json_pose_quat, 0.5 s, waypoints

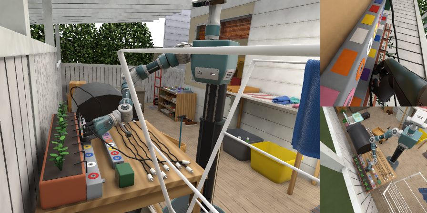R 647 -263 59, 63 -64 -43, 74 67 8, 0, tips 12 41 104, 18 62 108, 6 45 63, -10 43 56, -22 42 51. Base. Camera 1053 484 421, -76 -61 -25, -64 77 6
{"arm": {"position": [0.647, -0.263, 0.059], "rotation": [0.502, 0.360, 0.764, -0.186], "gripper": 0.000, "thumb": [0.012, 0.041, 0.104], "index": [0.018, 0.062, 0.108], "middle": [0.006, 0.045, 0.063], "ring": [-0.010, 0.043, 0.056], "little": [-0.022, 0.042, 0.051]}, "base": [0.000, 0.000, 0.000]}

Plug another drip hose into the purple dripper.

{"arm": {"position": [0.646, -0.261, 0.090], "rotation": [0.501, 0.356, 0.766, -0.190], "thumb": [0.020, 0.056, 0.096], "index": [0.022, 0.041, 0.097], "ring": [-0.011, 0.042, 0.056], "little": [-0.021, 0.042, 0.051]}}
